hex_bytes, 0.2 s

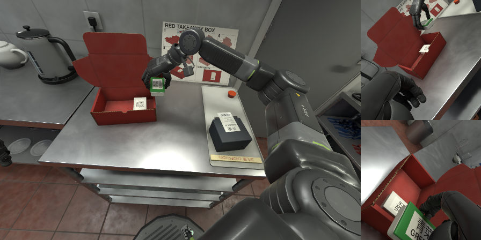R -68 337 478, -8 97 25, -99 -5 -13, 49, tips 15 15 124, 24 78 125, 6 79 125, -10 43 56, -22 42 51. L -355 299 99, 5 99 13, -37 14 -92, 32, tips 15 -23 124, 21 -70 125, 4 -71 125, -13 -71 121, -27 -73 109. Base. Head -33 41. Camera 1273, 6 75 66, 100 -8 0

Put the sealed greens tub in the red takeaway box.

828A2A84D80180B7D8A4C800800800800800800800800800800800800800800800800800800800800800A99800800800800800800800800800800800800800800800800800800800800
